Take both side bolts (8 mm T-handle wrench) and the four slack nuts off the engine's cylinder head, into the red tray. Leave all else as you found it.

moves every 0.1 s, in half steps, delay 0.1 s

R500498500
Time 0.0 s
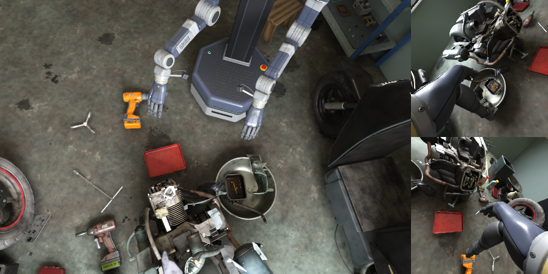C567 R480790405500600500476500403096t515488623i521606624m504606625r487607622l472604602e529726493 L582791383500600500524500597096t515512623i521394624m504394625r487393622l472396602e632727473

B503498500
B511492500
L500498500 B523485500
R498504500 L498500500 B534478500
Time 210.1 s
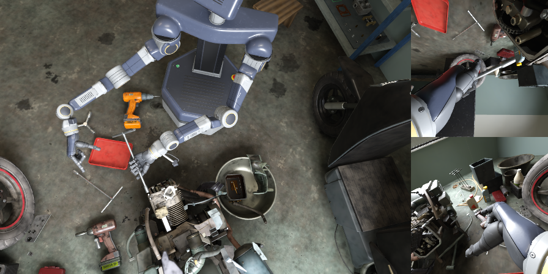C567 R403805339573558463453503412071t515488623i515604624m506543575r490540567l479539560e425788441 L450797318443481420550415485000t554400578i523453556m505455553r488458547l471458544e557787393

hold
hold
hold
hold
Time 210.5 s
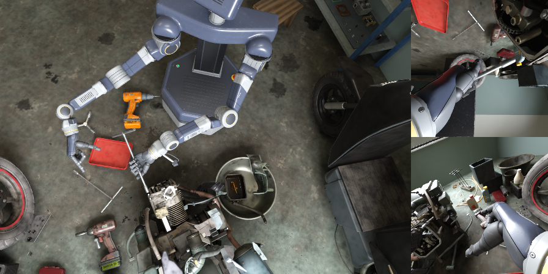C567 R403805339573558463453503412071t515488623i515604624m506543575r490540567l479539560e425788441 L450797318443481420550415485000t554400578i523453556m505455553r488458547l471458544e557787393

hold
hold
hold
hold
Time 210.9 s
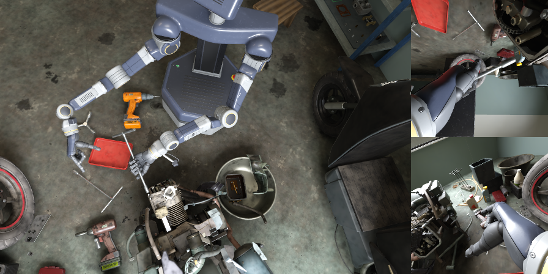C567 R403805339573558463453503412071t515488623i515604624m506543575r490540567l479539560e425788441 L450797318443481420550415485000t554400578i523453556m505455553r488458547l471458544e557787393

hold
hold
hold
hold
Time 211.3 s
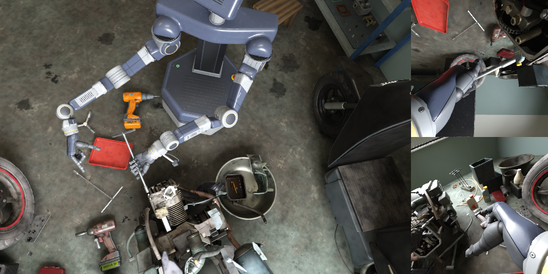C567 R403805339573558463453503412071t515488623i515604624m506543575r490540567l479539560e425788441 L450797318443481420550415485000t554400578i523453556m505455553r488458547l471458544e557787393

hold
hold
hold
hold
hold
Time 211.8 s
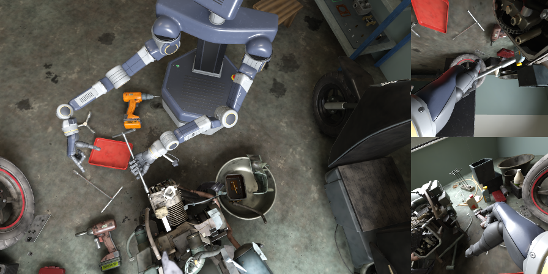C567 R403805339573558463453503412071t515488623i515604624m506543575r490540567l479539560e425788441 L450797318443481420550415485000t554400578i523453556m505455553r488458547l471458544e557787393

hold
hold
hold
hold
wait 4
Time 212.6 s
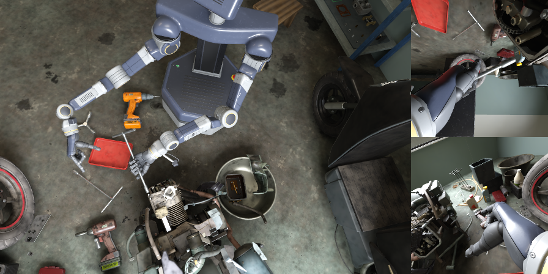C567 R403805339573558463453503412071t515488623i515604624m506543575r490540567l479539560e425788441 L450797318443481420550415485000t554400578i523453556m505455553r488458547l471458544e557787393

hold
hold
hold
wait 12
Le493506507
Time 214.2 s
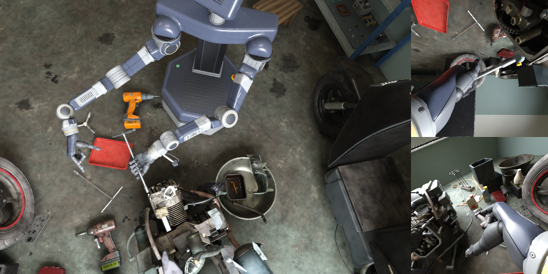C567 R403805339573558463453503412071t515488623i515604624m506543575r490540567l479539560e425788441 L450797318443481420550415485000t554400578i523453556m505455553r488458547l471458544e557787393

Le488514517
Le484516520
Le481516522
Le481516524
